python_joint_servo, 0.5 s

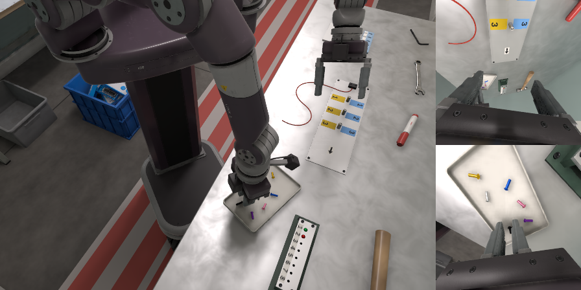R joints -31 61 13 86 1 20 125, 421 32 34, -1 0 -100, 100 -7 -1, 18. L joints 59 7 64 99 -97 -39 -20, 318 348 152, 56 -29 -78, 77 54 35, 94. Torso joints 791. Camera 674 -161 691, -52 25 -82, 44 90 -1
right.servo_j([-0.545, 1.065, 0.227, 1.508, 0.012, 0.353, 2.175])
right.gripper.move(0.018)
left.servo_j([1.034, 0.129, 1.121, 1.736, -1.702, -0.687, -0.347])
left.gripper.move(0.094)
torso.move(0.791)

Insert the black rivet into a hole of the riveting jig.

right.servo_j([-0.550, 1.096, 0.231, 1.485, -0.011, 0.338, 2.202])
